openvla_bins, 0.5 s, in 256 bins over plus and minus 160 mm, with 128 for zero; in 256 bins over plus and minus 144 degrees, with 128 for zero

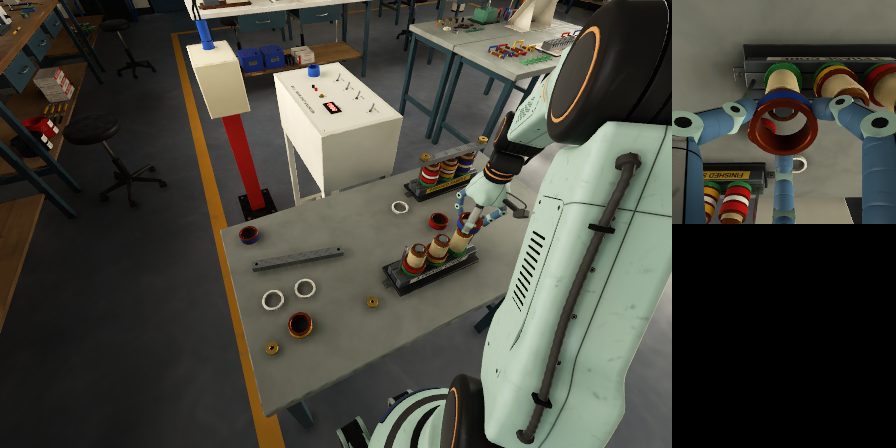R 351 -8 723, -1 65 76, -100 -8 5, 52, tips 0 -34 146, 29 17 146, -30 17 146. Base. Camera 709, 0 -65 -76

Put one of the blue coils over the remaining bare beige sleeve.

128 140 142 128 128 128 67 128 128 128 128 128 128 128 128 128 128 128 128
